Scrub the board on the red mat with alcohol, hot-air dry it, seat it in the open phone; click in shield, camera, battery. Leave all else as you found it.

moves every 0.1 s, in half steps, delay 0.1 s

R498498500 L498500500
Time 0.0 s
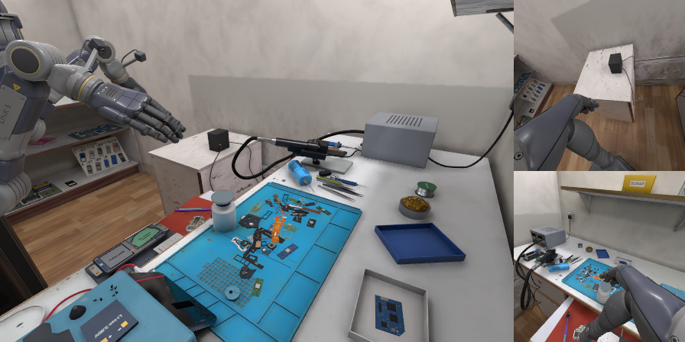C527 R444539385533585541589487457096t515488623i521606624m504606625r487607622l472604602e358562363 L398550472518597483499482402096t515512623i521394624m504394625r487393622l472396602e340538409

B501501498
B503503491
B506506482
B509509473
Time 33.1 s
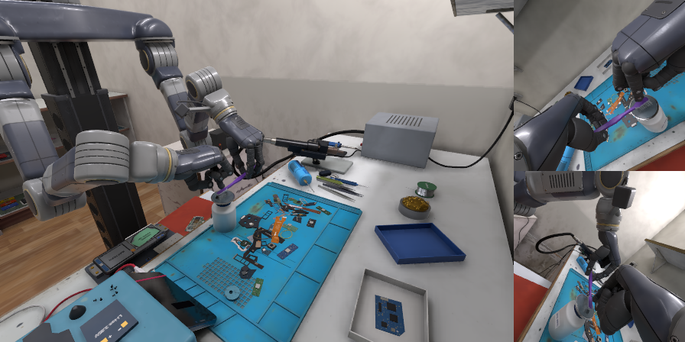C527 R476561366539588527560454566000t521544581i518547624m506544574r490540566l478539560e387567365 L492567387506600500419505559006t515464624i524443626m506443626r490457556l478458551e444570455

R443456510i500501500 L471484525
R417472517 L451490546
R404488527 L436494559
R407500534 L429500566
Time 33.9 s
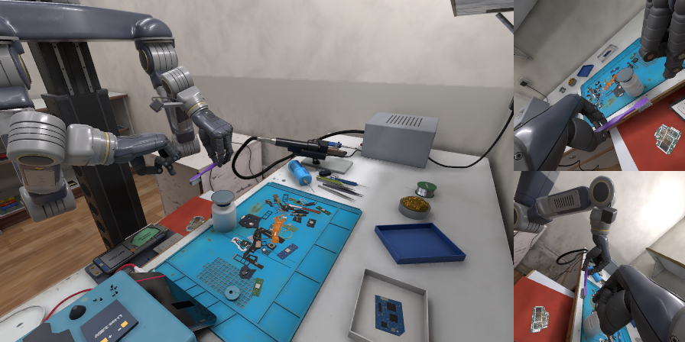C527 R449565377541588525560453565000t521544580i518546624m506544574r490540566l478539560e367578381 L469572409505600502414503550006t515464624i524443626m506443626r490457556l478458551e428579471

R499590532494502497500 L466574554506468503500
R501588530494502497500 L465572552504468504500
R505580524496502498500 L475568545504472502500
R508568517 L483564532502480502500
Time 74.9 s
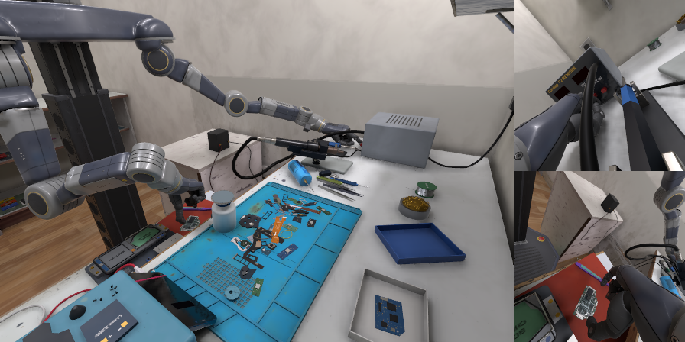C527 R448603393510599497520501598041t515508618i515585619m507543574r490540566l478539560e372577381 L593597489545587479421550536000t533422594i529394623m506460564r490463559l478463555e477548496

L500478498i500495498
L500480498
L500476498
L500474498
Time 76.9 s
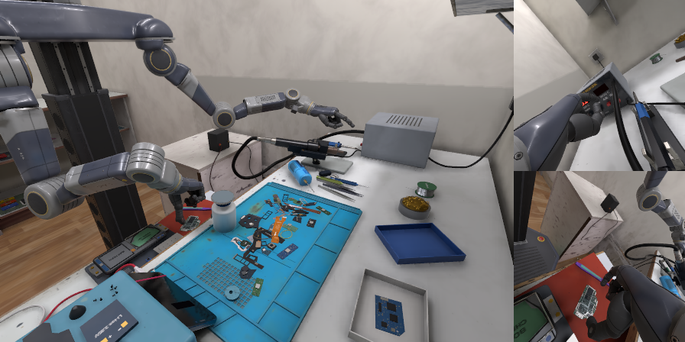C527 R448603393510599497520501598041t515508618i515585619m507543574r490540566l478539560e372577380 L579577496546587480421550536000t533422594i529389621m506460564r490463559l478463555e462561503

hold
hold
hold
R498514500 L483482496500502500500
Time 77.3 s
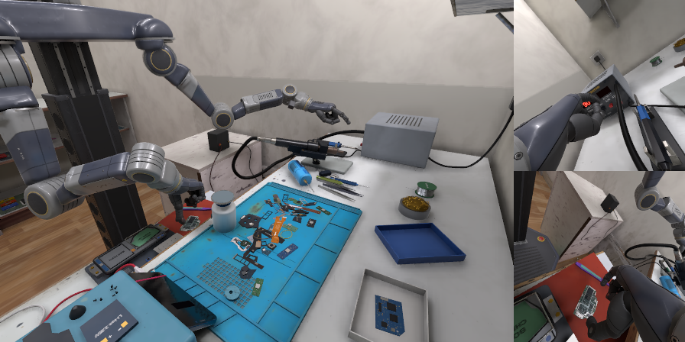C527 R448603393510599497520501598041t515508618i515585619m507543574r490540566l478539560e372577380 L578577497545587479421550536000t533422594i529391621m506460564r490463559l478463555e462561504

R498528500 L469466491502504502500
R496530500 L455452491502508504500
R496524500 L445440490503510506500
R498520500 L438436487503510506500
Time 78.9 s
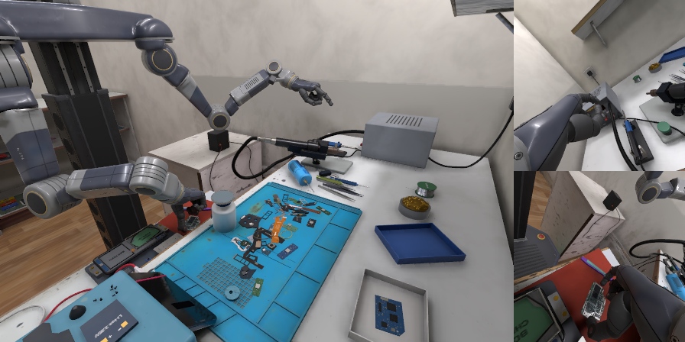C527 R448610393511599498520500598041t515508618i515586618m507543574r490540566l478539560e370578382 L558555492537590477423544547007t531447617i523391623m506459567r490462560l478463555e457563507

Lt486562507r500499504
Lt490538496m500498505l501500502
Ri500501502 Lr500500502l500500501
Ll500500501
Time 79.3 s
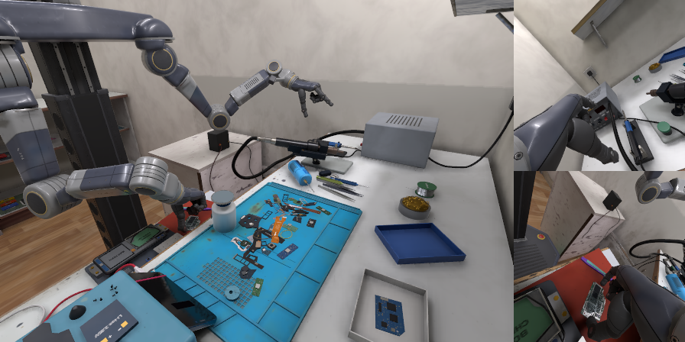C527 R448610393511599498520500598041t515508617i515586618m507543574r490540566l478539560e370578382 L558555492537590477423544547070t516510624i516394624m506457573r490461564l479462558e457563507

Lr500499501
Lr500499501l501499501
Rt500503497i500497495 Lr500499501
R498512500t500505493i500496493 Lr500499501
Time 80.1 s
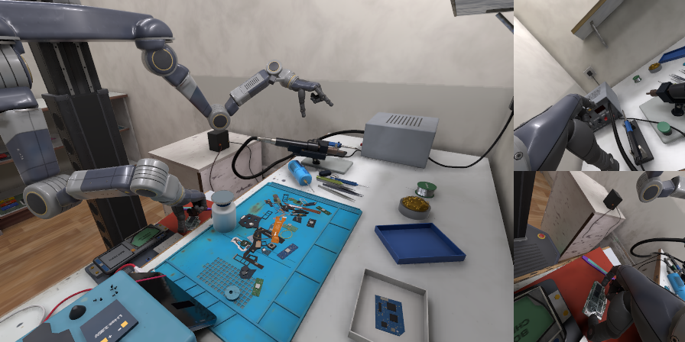C527 R448611393510599498520500598037t515511614i515582614m507543573r490540565l479539559e370578382 L557555492537590477423544547072t515512623i516394624m506457574r490460566l479461559e457563507

Ri501492499m500500497r500500497l501500497
Rm500500497r500500497l501501497
Rm500500497
Rm500500497r500500497l500500498
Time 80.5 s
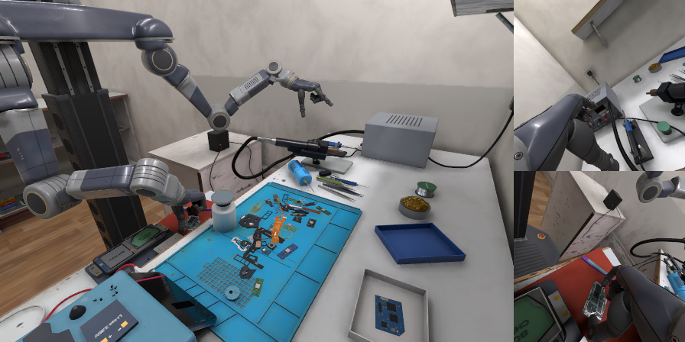C527 R448611393510599498520500598037t515510614i515582614m507544569r490540561l479540555e370578382 L557555492537590477423544547072t515512623i516394624m506457574r490460566l479461559e457563507

Rm500500497r500500497l500500498
hold
Rm500500497r500501498l500501498
R496506500498502500500 L496496496t499490501i499504501
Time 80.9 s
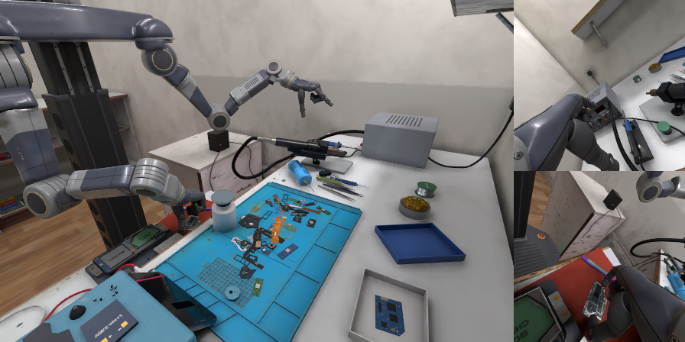C527 R448611393510599498520500598037t515510614i515581614m507544566r491540558l479540553e370578382 L557555492537590477423544547072t515512623i516394624m506457574r490460566l479461559e457563507

R498502500498516500500 L482492482502500500500t499484501i499512502
R498500502500530502500m500501498r499501499l500501499 L468488465502502502500t500484497
R500500502500536500500 L463484458502502504500t500489495i500514496
R502500502498538500500 L461486458502502504500t500494494i500510493e487508495
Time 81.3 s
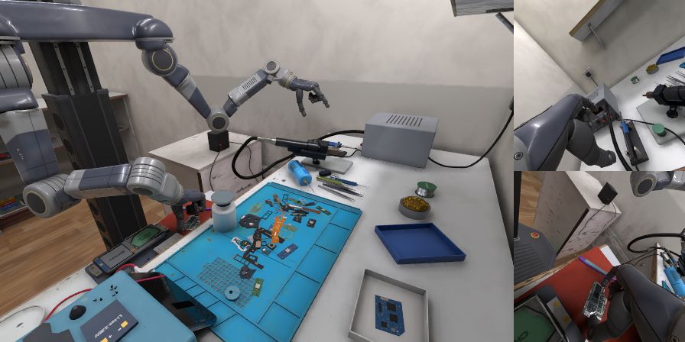C527 R448611394509599496534500594037t515510614i515581614m507544563r490541557l479541552e366579385 L553554487536590478423543548050t515496623i515406626m506457574r490460566l479461559e455565505

R502500502498538500500r500501499l500501499 L461486458t500495500i500503501
R500500502500538500500 L461486460502502502500t500499498i500499500
R500500502500538500500 L461486458502504504500t501501499i500501497
R502500502498536500500 L461486458t500501498i500501495
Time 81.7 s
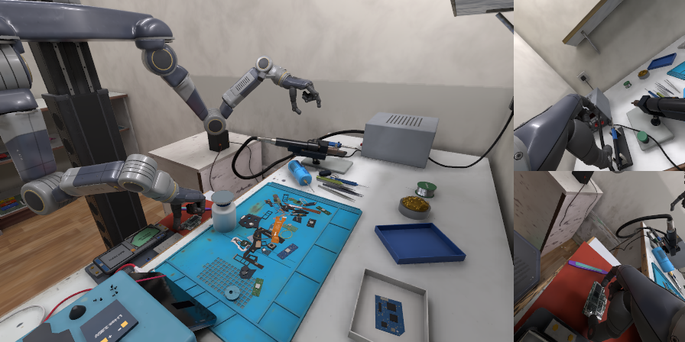C527 R449611394507600494559501581037t515510614i515582614m507545563r490542556l478542551e360580390 L545551478534592479423540550042t515491619i515412624m506457574r490460566l479461559e453567503

R500500502498536498500 L463486458500502504500t499501499i500501496
R500500502500536498500 L463486458502502504500t499500500i500500499
R500500500500536500500 L461486458502502502500
R500502500500536500500 L461486458502502502500
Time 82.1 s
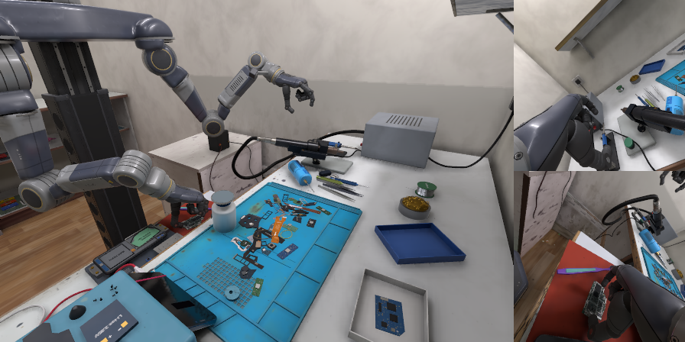C527 R449611395505599491581501558037t515511614i515582614m507545563r490542556l478542551e355580394 L536548467532593480423538551042t515492618i515414619m506457574r490460566l479461559e452568501

R500502500500538500500 L461486460502502504500
R500502498500538500500 L461486460500502504500
R500502498498536500500 L463486458500502504500
R498502500498536500500 L463486458502502504500
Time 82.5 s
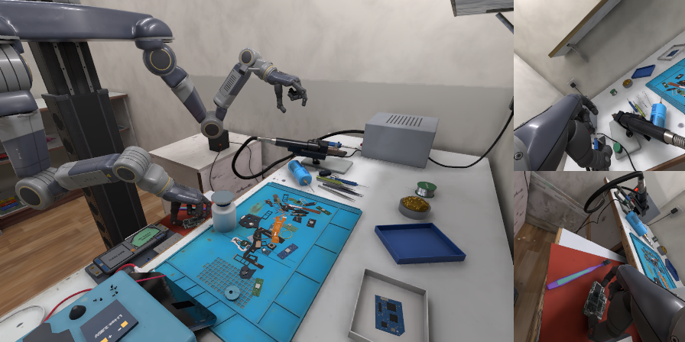C527 R450611395503599490594501533037t515511614i515582614m507545563r490542556l478542551e351580397 L528545458529594480423535553042t515492618i515414619m506457574r490460566l479461559e452569499

R498502498500536500500 L461486458502502502500e510496497
R498502498500536500500 L461486458502502502500
R500502498500538502500 L461484460502502502500
R500502498500538502500 L461484458502504504500
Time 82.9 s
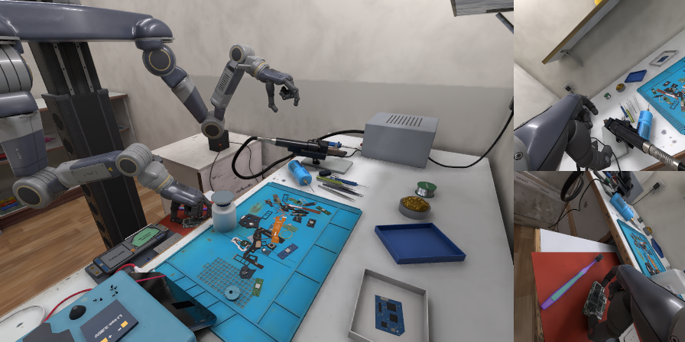C527 R450611395501599490600500509037t515511614i515582614m507545563r490542556l478542551e349580397 L521543450527594481423533554042t515492618i515414619m506457574r490460566l479461559e455568497

R500502498500536500500 L463486458
R498502498500536500500 L463486458500502502500
R498502500500536502500 L461486460502502504500
R498502498500538502500 L464488462
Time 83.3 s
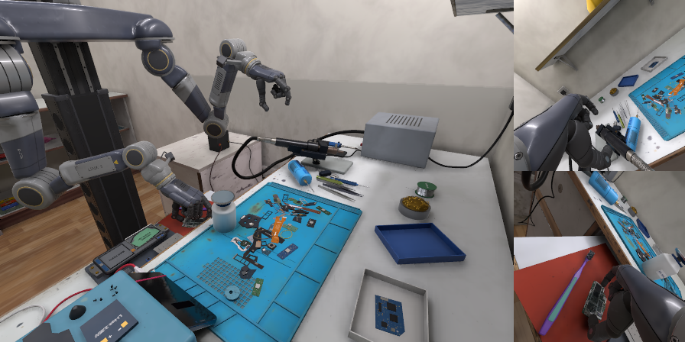C527 R450611395498599490598500481037t515511614i515582614m507545563r490542556l478542551e351580395 L513540441525595482423531556042t515492618i515414619m506457574r490460566l479461559e459566494

R498502498500538502500 L477492476
R498502498500538500500
R500502498500536500500
R498502498500534502500
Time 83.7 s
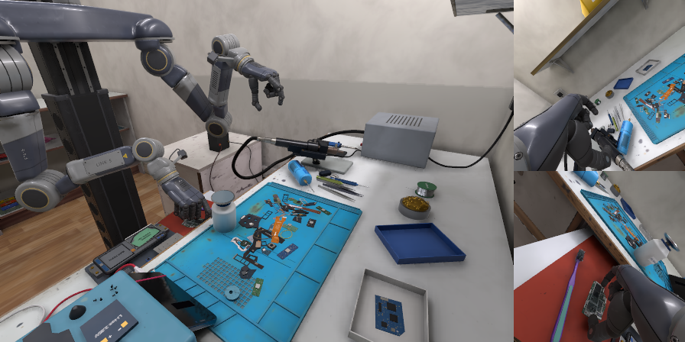C527 R450611394495600491589500454037t515511614i515582614m507545563r490542556l478542551e355580393 L509539437524596483423529557042t515492618i515414619m506457574r490460566l479461559e460565493

R498500498500522502500
hold
hold
hold
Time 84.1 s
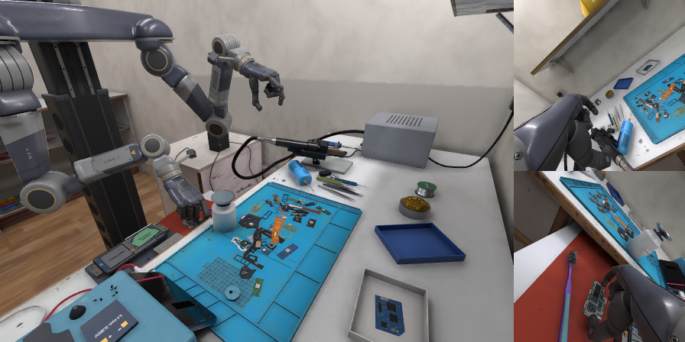C527 R450611394494599492582500443037t515511614i515582614m507545563r490542556l478542551e358580391 L509539437524596483423529557042t515492618i515414619m506457574r490460566l479461559e460565493

R498498500t500505500i500496500
R498496500t500499500i500499500
R498492500t500498502i500502502
R498490500t500498503i500503504
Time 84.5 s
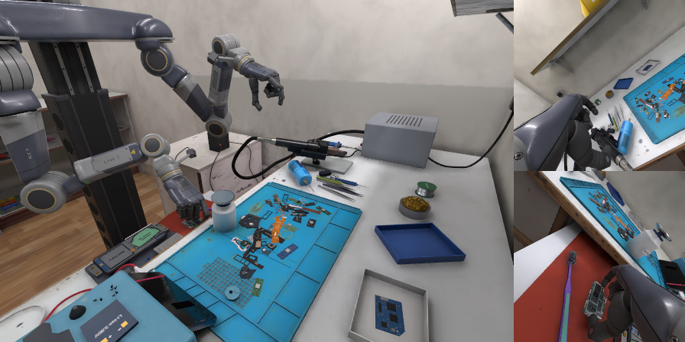C527 R450610394493599492582501443036t515511614i515581614m507545563r490542556l478542551e359580391 L509539437524596483423529557042t515492618i515414619m506457574r490460566l479461559e460565493

R498486500t500498503i500504504m500499505r500500503l500498504
R498482500t500498502m500498507r500499504l500499503
R498474500m500498508r500498508l501498506
R498470500m500500506l500500503
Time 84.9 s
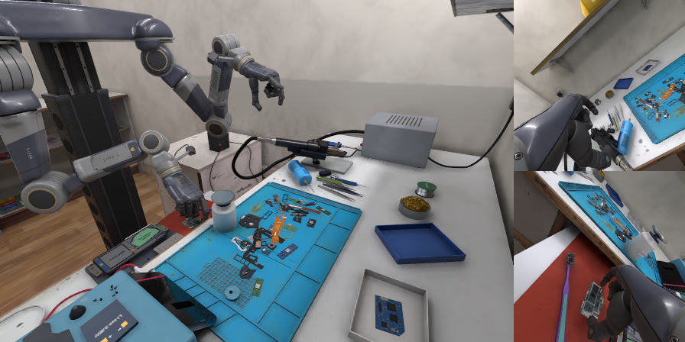C527 R450607394493599492582501443041t515508617i515585619m507543568r490541559l478541554e360580391 L509539437524596483423529557042t515492618i515414619m506457574r490460566l479461559e460565493

R498480500m500501504l500500503
Rm500501503r500500502l500500502
Rr500500502
hold
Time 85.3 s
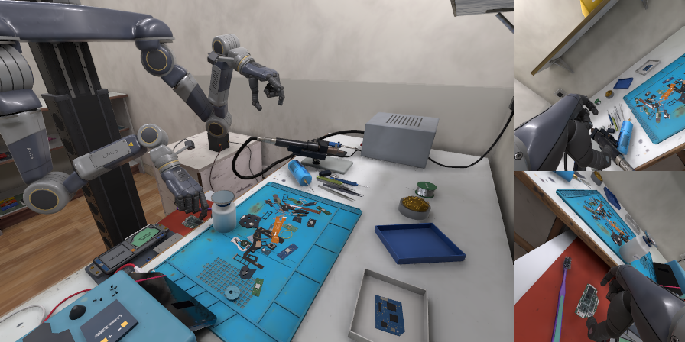C527 R450604394494599492582501443042t515508617i515585619m507543574r490540565l478540558e361580390 L509539437524596483423529557042t515492618i515414619m506457574r490460566l479461559e460565493

R498496496l500500501 L494500497
R486486485500494500500 L476502484500500502500
R471474473500486500500l501499501 L457506471502500504500
R457464456500480500500 L435512455505498506500
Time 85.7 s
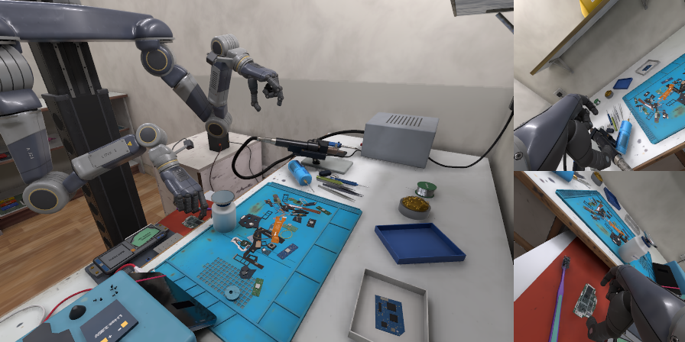C527 R447601391494599492585501448042t515508617i515585619m507543574r490540566l478540559e357580392 L505540434522596483423528557042t515492618i515414619m506457574r490460566l479461559e460566491

R448460445500474500500 L419516444505498506500e505498469
R443466442500472498500 L417524441505498508500e501500468
R443476442498470496500 L421534442505498508500e494506464
R443490440497470494500 L425546444507500507500
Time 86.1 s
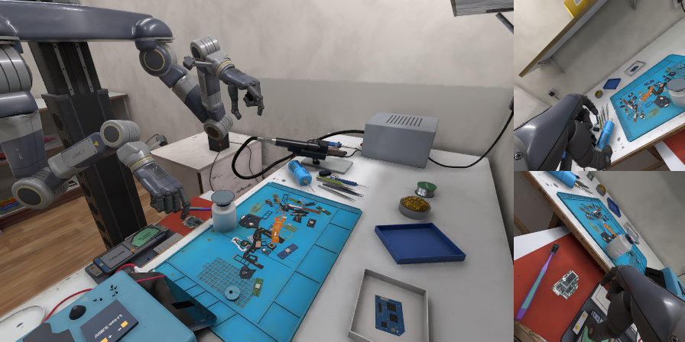C527 R436594378497600490594500467042t515507617i515585619m507543574r490540566l479539559e344579401 L487545421518598488420522556042t515492618i515414619m506457574r490460566l479461559e460566483

R443500440497468494500 L428554446507500509500
R443504440495468492500 L430556447505498510500
R443506440497468492500 L430558447505498508500
R445504440497468492500 L432560449505500508500
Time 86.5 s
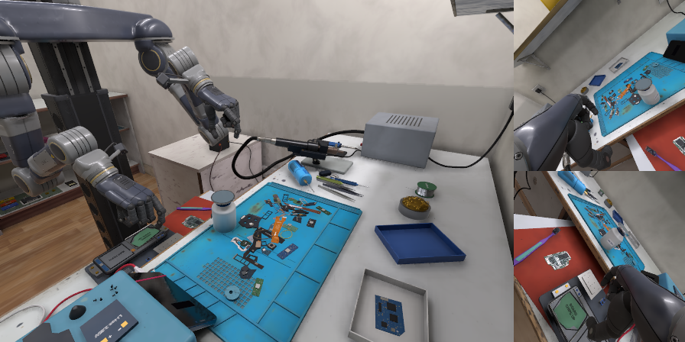C527 R425594366504599489599494487042t515507617i515585619m507543574r490540566l479539559e339576412 L473556411512599492419515556042t515492618i515414619m506457574r490460566l479461559e453571477

R445504440497468492500 L436562453505500508500
R445506440497468492500 L443570458505500508500e469514495
R447506441497468494500 L450576463505500508500e466514506
R457504452497472494500 L459584472505498508500e455518515
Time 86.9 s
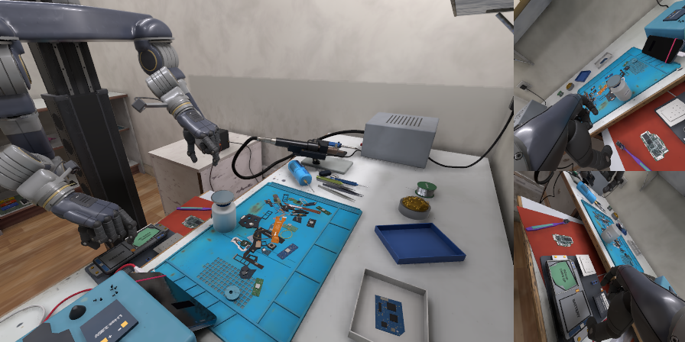C527 R412595351513599489598488514042t515507617i515585619m507543574r490540566l479539559e346578410 L459574399506600497418507556042t515492618i515414619m506457574r490460566l479461559e446574475

R468502465498480496500 L466590480503498508500e448520524
R482500484498490498500 L472594483503498506500
R494498497 L478594486503498506500
L483580492502498504500
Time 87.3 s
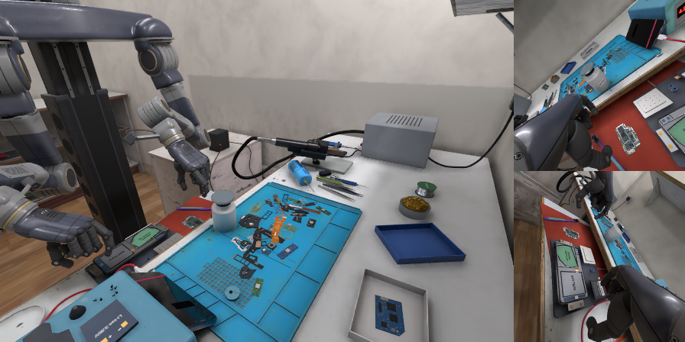C527 R408596346517598490596486523042t515507617i515585619m507543574r490540566l479539559e351579407 L452595395501600500417501555042t515492618i515414619m506457574r490460566l479461559e434578481

R500500502 L487560493
L492532497500500502500
hold
hold
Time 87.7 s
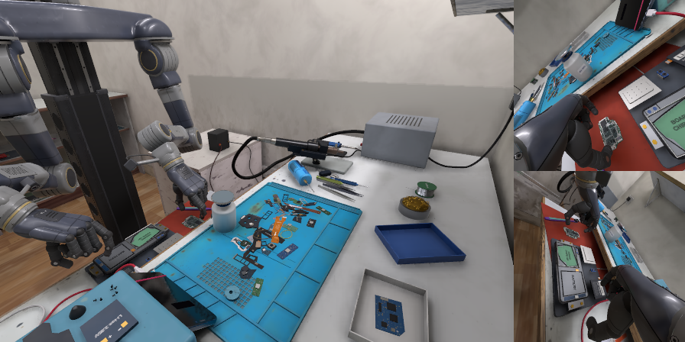C527 R408596346517598490596486523042t515507617i515585619m507543574r490540566l479539559e351579407 L450603394499600501416499555042t515492618i515414619m506457574r490460566l479461559e430579482

hold
hold
hold
L500500504
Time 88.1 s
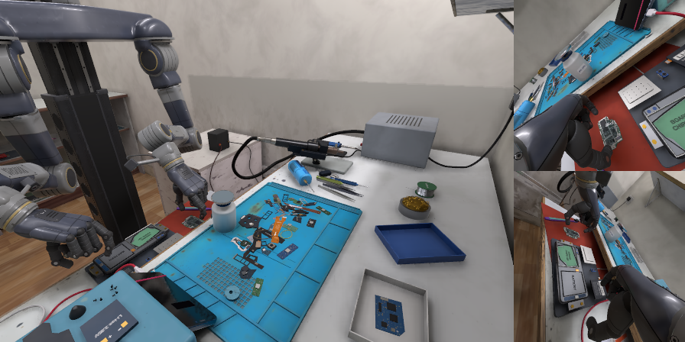C527 R408596346517598490596486523042t515507617i515585619m507543574r490540566l479539559e351579407 L450603394499600501416499555042t515492618i515414619m506457574r490460566l479461559e430579482

L502500504
hold
hold
hold
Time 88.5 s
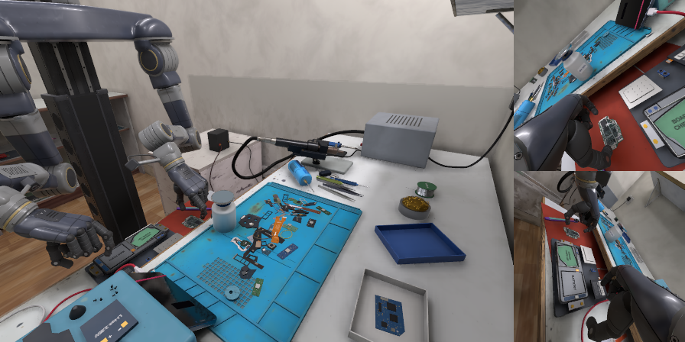C527 R408596346517598490596486523042t515507617i515585619m507543574r490540566l479539559e351579407 L451603394499600501416499555042t515492618i515414619m506457574r490460566l479461559e429579483

L498512502
L498526502
L498528502
L500524502
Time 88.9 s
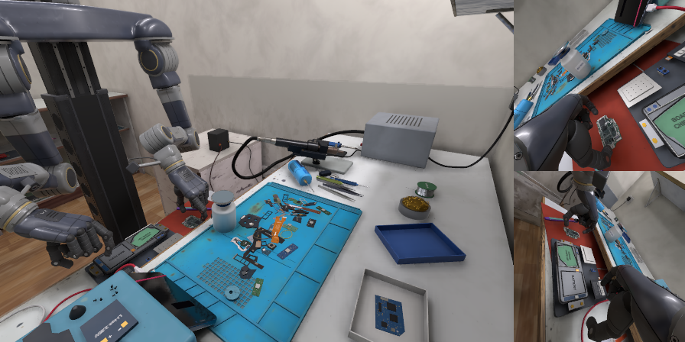C527 R408596346517598490596486523042t515507617i515585619m507543574r490540566l479539559e351579407 L450607394499600501416499555042t515492618i515414619m506457574r490460566l479461559e425580484

L498520500
L500516500
L500508502
R500500502 Lt501500500
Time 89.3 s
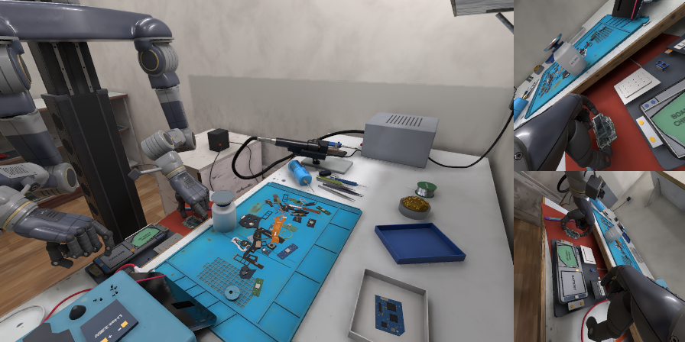C527 R408596346517598489596486523042t515507617i515585619m507543574r490540566l479539559e351579407 L450610394499600500416499555042t515492618i515414619m506457574r490460566l479461559e424580485

hold
hold
L498514502t500498497i500504494
L498520502t500495492i500505492
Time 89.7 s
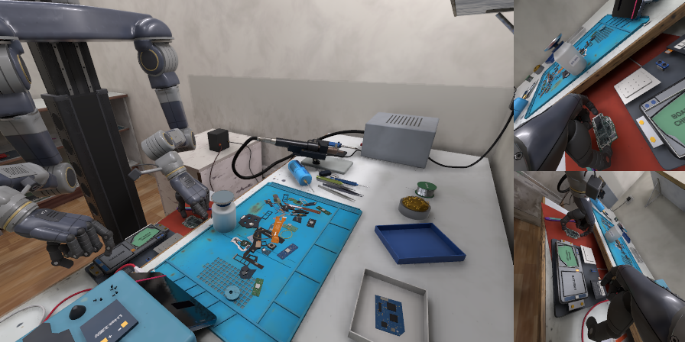C527 R408596346517598490596486523042t515507617i515585619m507543574r490540566l479539559e351579407 L450610394499600500416499555041t515492617i515415617m506457574r490460566l479461559e423580485

hold
Lt501495497i500501500
L504508500t501494502i501506501m500500499r500500499l500500499
Lt501494503i501508501m500500497r500500497l500500498
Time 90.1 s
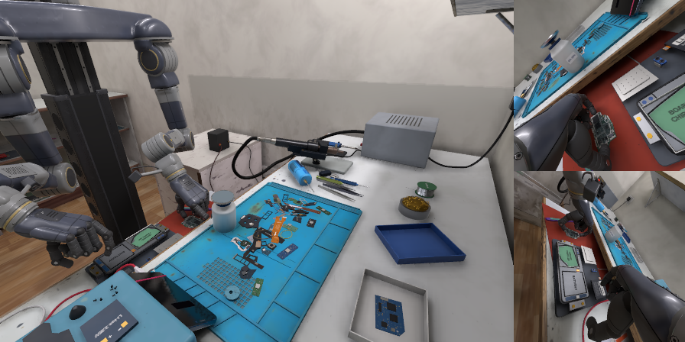C527 R408596346517598490596486523042t515507617i515585619m507543574r490540566l479539559e350579407 L450612394499600501416499555039t515490611i515417612m506457574r490460566l479461559e422580485

Lt500492500i501510498l500500497
Lt500490499i501510497m500500497r500500497
Lt500489498m500500497r500500497l500499498
Lt501488499i502511497m500500497l500499498
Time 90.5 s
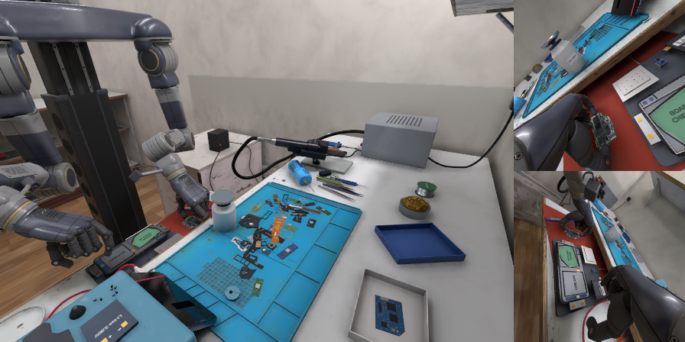C527 R408596346517598490596486523042t515507617i515585619m507543574r490540566l479539559e351579407 L450612394499600501416499555038t515490612i515417612m506457570r490460562l479461556e423580485

Li502512497m500500497r500499498
Lt501487498i502514496r500499498l500499498
hold
Lt500486498i501515496m500499498r499499498l500499498
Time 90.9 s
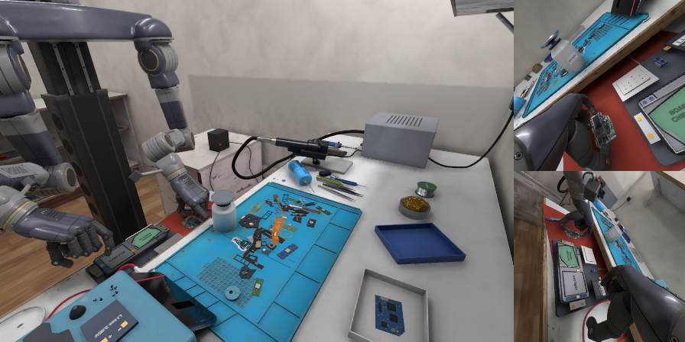C527 R408596346517598489596486523042t515507617i515585619m507543574r490540566l479539559e351579407 L450612394499600501416498555038t515490612i515417612m506457567r490459560l478459554e423580485

hold
L500502500t500484498i502517496m500499498r500499498
L500496500
L500490500t501482497i503518495m500500498r500499498l500500499
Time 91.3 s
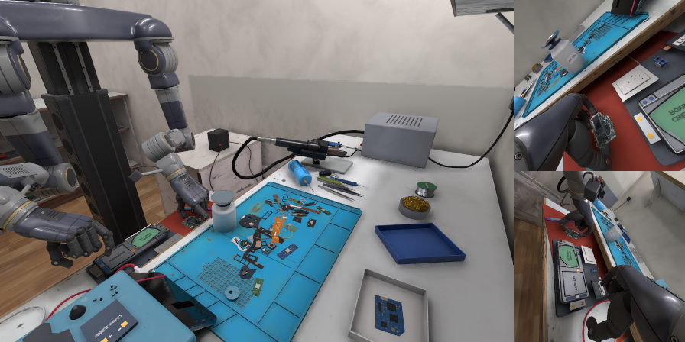C527 R408596346517598490596486523042t515507617i515585619m507543574r490540566l479539559e351579407 L450611394499600501416498555039t515490613i515418612m506456565r490458558l478459553e423580485

L500482502
L498476502
L498472502
L500468500
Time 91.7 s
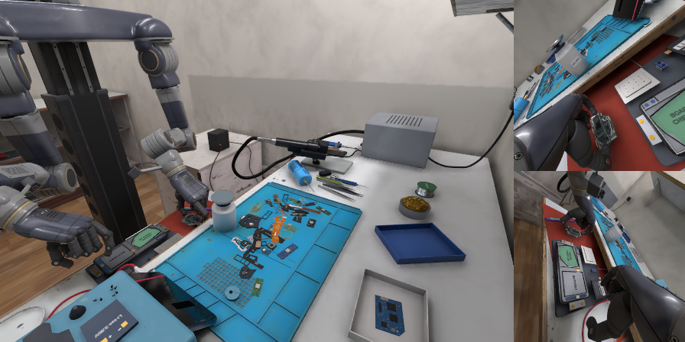C527 R408596346517598490596486523042t515507617i515585619m507543574r490540566l479539559e351579407 L450607394499600501416499555039t515490613i515418612m506456563r490458557l478459552e426580484

L500468500e533494490
L500480502e523496493
L498492502
hold
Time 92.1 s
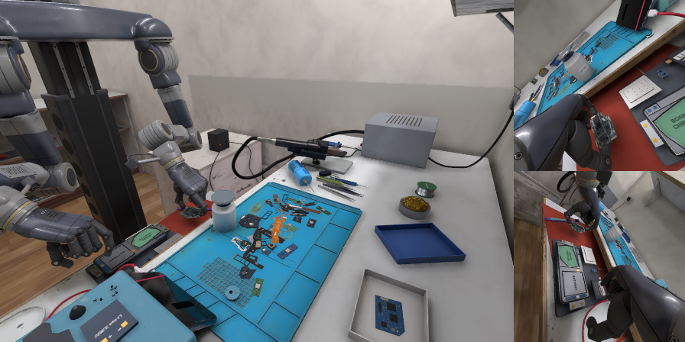C527 R408596346516598490596486523042t515507617i515585619m507543574r490540566l479539559e350579407 L451602394499600501416499555039t515490613i515418612m506456563r490458557l478459552e430579482

hold
hold
hold
L500502502
